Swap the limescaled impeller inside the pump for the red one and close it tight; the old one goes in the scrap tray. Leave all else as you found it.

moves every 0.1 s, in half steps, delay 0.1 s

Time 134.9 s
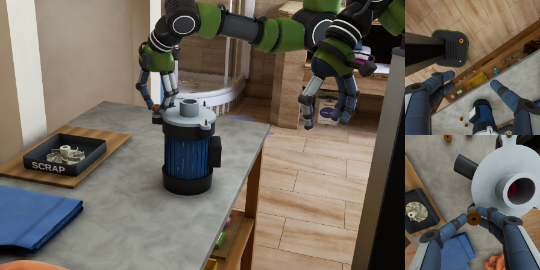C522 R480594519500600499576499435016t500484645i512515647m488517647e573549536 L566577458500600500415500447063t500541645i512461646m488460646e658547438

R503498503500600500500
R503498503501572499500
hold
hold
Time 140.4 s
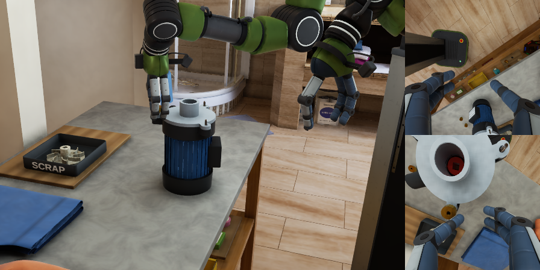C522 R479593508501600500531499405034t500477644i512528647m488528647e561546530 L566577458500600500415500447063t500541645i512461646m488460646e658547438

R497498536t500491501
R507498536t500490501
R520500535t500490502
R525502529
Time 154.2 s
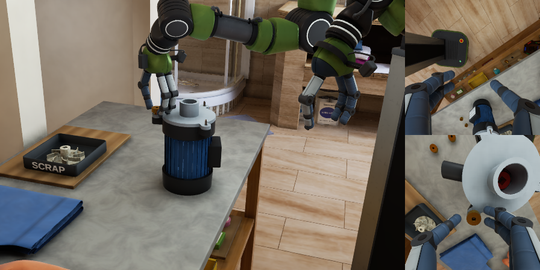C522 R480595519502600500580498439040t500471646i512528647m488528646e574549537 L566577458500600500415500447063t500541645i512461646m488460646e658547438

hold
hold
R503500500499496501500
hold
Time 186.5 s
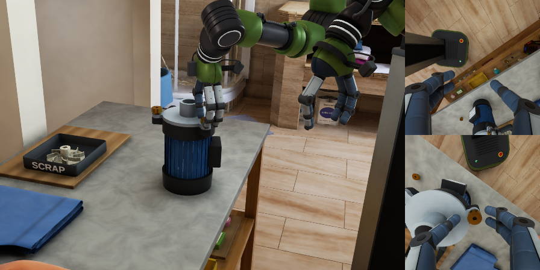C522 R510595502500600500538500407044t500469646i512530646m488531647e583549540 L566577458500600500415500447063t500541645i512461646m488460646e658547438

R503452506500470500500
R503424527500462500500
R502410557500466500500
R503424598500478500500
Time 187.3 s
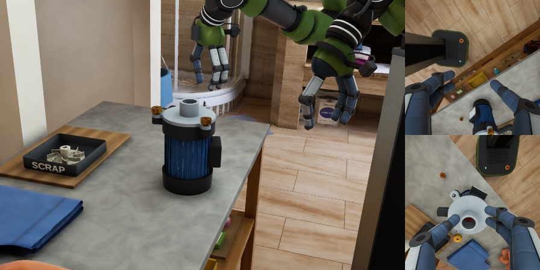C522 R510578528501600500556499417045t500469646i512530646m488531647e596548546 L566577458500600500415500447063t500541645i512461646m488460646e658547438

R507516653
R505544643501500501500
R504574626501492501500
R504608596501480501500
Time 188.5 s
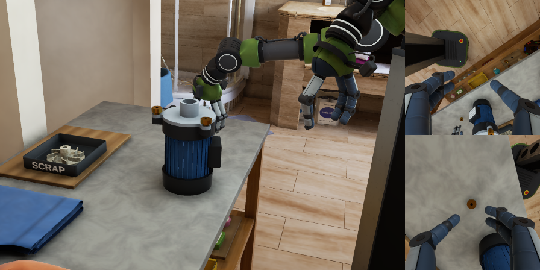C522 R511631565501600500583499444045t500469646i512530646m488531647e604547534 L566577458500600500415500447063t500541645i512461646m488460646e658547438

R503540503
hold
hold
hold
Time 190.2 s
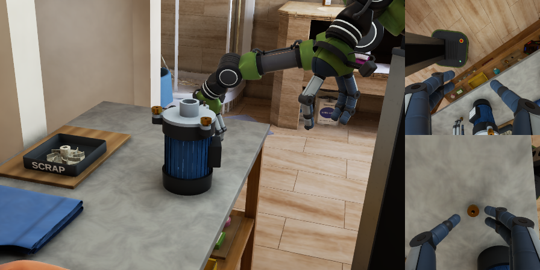C522 R511638566500600500584500446038t500472646i512527646m488527647e602547535 L566577458500600500415500447063t500541645i512461646m488460646e658547438

R500538500t500505500i500495500m500494500
R500522500t500505500i500495500m500494500
Rt500505500m500494500
R503502500t500505500i500495500m500494500
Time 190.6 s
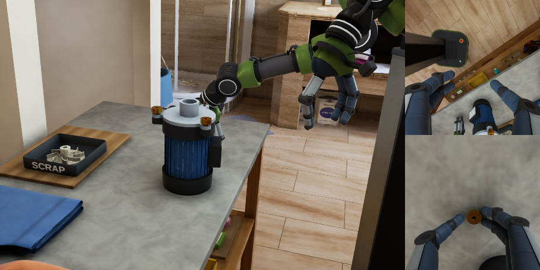C522 R511643566500600500584500446026t500478646i512522646m488520647e599548535 L566577458500600500415500447063t500541645i512461646m488460646e658547438

Rt500505500i500495500m500494500
Rt500505500m500494499
Rt500505500i500495500m500494499
Rt500500499i500495500m500499499
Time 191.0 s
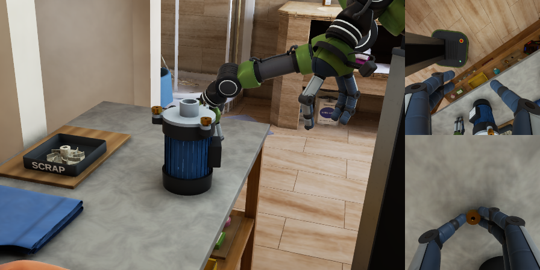C522 R511643566500600500584500446018t500482646i512517647m488516647e599548535 L566577458500600500415500447063t500541645i512461646m488460646e658547438

R500494500t500499499i500495500
R500472500t500506498i500498499m500495498
R500440497500498500500t500512497i500496498m500492498
R501406490500494500500t500513497m500492498
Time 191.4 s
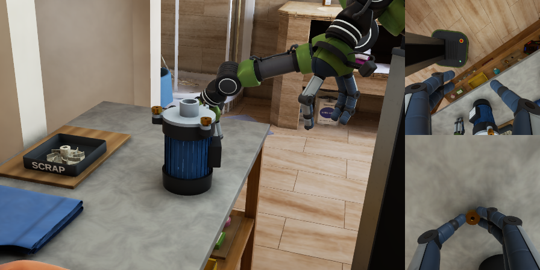C522 R511640566500600500585500447016t500483645i512516647m488516647e601547535 L566577458500600500415500447063t500541645i512461646m488460646e658547438

R501380479500490500500t500510496i500494497
R501364469500488500500i500492497m500490497
R498356463500486500500t500510496i500491497m500488496
R498354460500484500500t500511496i500490497
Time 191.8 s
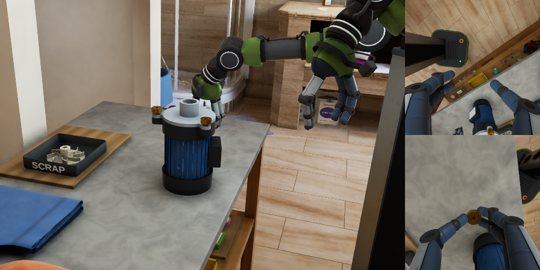C522 R511619562500600501588501452015t500484645i512516646m488516647e609545534 L566577458500600500415500447063t500541645i512461646m488460646e658547438

R498354460499484499500t500512495i500490496m500488495
R498354460499482499500
R498356458499482499500
R496370439499474499500
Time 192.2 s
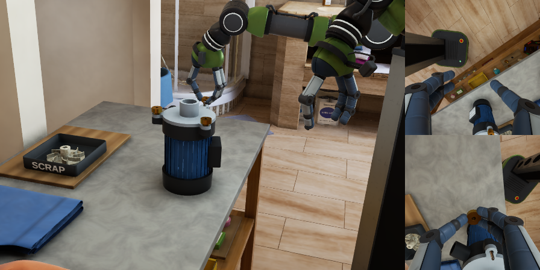C522 R510594555500600500592501461015t500484645i512516646m488515647e612545536 L566577458500600500415500447063t500541645i512461646m488460646e658547438

R495392420499468499500
R495430405499462499500
R495464405500462500500
R496488431500472500500
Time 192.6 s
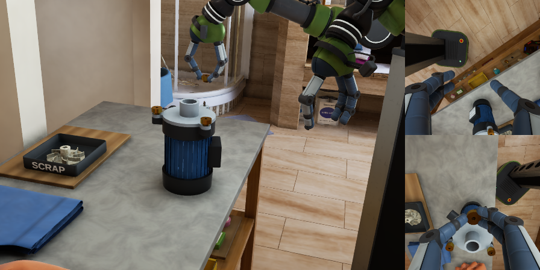C522 R509580541500600501598500479015t500484645i512516646m488515647e610545542 L566577458500600500415500447063t500541645i512461646m488460646e658547438

hold
hold
Rt500508498i500494498m500491497
hold
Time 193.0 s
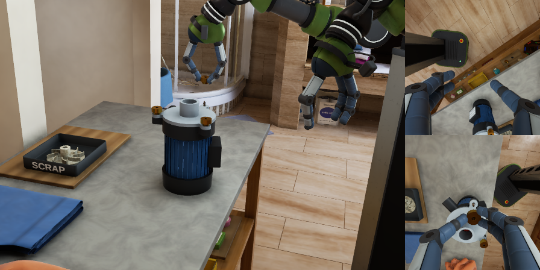C522 R509580536500600501599500486015t500484645i512516646m488515647e609545543 L566577458500600500415500447063t500541645i512461646m488460646e658547438

hold
R503522500499500499500
R501544499
R503562500
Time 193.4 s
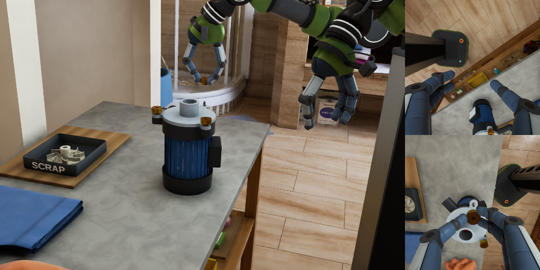C522 R509583536500600500599500486015t500483646i512516646m488515647e610545543 L566577458500600500415500447063t500541645i512461646m488460646e658547438

R503560500
R503548500
R503534500t500509497
R501524501
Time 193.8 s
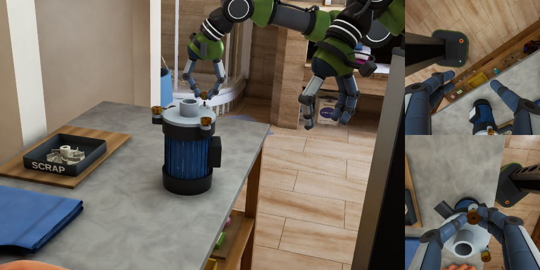C522 R509592536501600500599499486015t500483646i512516646m488515647e611545543 L566577458500600500415500447063t500541645i512461646m488460646e658547438

R501518501500506500500
R501512501500540500500
R501506501500576500500
R501502501500606500500
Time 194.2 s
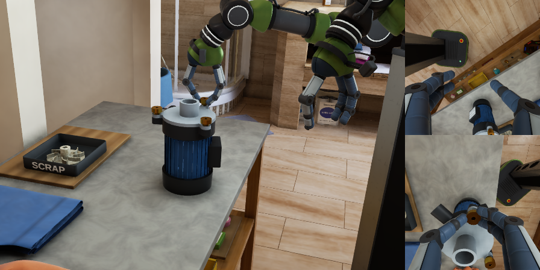C522 R509594536501600499595499469015t500483646i512516646m488515647e610545545 L566577458500600500415500447063t500541645i512461646m488460646e658547438

R501502501501610501500t500511496i500493497
R501500501501582501500t500512495i500492497m500490496
R500500500501546501500t500513495i500491497m500489496
hold
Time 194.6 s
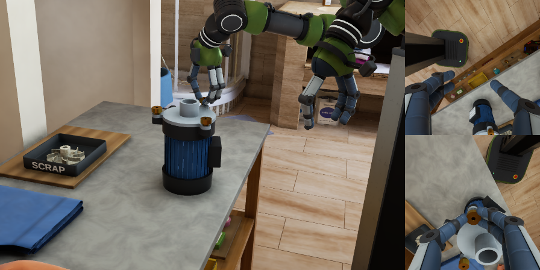C522 R509594536500600499568500427015t500484645i512516646m488515647e604547546 L566577458500600500415500447063t500541645i512461646m488460646e658547438

R500500500m500488496
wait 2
Rt500506498i500495498m500494498
Rt500499500i500499500m500499500
Rt500498500i500501500m500502500
Rt500497500i500503500m500503500
Rt500497500i500504500m500504500
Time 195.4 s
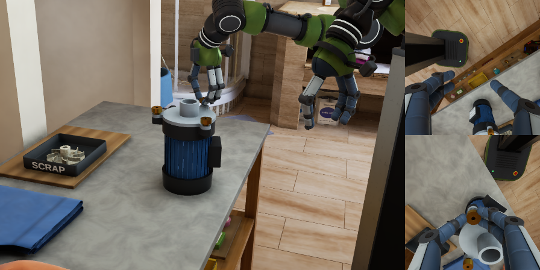C522 R509594536500600499567500425018t500481645i512517646m488517647e603547546 L566577458500600500415500447063t500541645i512461646m488460646e658547438

Rt500493500i500509500m500509500
Rt500491500i500512500m500510500
Ri500508500
Ri500503500m500504500
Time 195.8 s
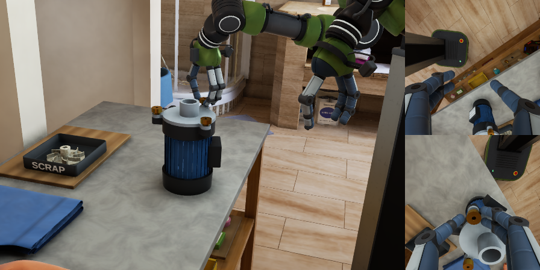C522 R509594536500600499567500425035t500474645i512527646m488525647e603547546 L566577458500600500415500447063t500541645i512461646m488460646e658547438

hold
R507496495
R518490486
R525488485
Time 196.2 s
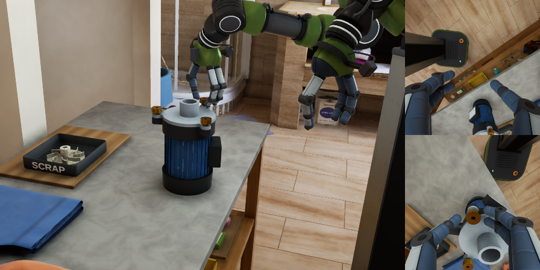C522 R509594535500600500567500425039t500471645i512528646m488528647e604547546 L566577458500600500415500447063t500541645i512461646m488460646e658547438

R531492493
R531496501
R534498501
R534500496
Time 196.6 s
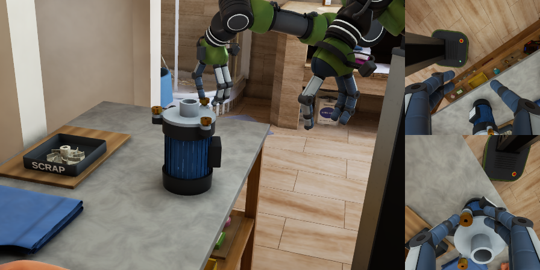C522 R514593535500600500567500425043t500468646i512528646m488528647e607546548 L566577458500600500415500447063t500541645i512461646m488460646e658547438

R532500486t500504500
R524500476
R517500470t500506499
R506502467t500507499
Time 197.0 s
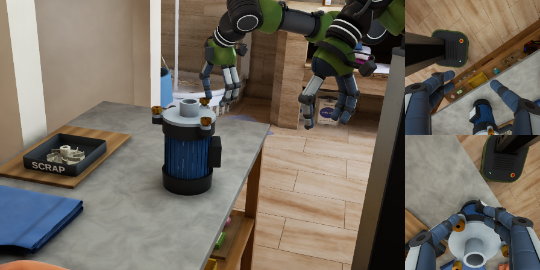C522 R518593532500600500566500425042t500469646i512528646m488528647e610545551 L566577459500600500415500447063t500541645i512461646m488460646e658547438

R494502465
R482500467t500504499
R473500473
R470500483t500499500
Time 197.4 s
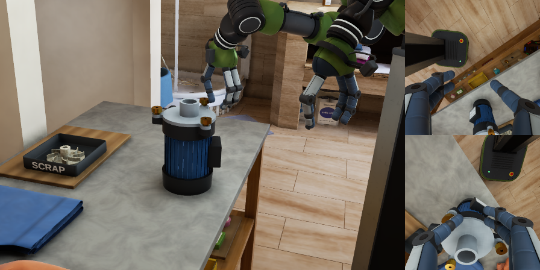C522 R517593527500600500566500425036t500475645i512528646m488528647e606546551 L566577458500600500415500447063t500541645i512461646m488460646e658547438

R471500496t500497501
R472500507t500496501
R474500517t500494501
R480500525t500492502
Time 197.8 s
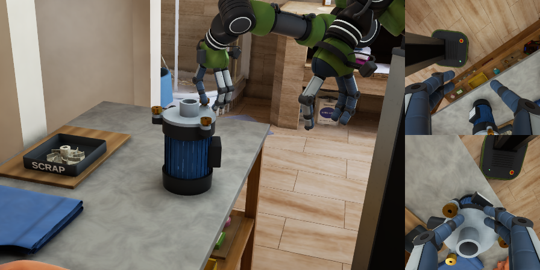C522 R512593526500600499567499425034t500477644i512528646m488528647e602547548 L566577458500600500415500447063t500541645i512461646m488460646e658547438

R487500532t500491502
R499500537t500491502
R510502536t500492501
R520502532t500495500
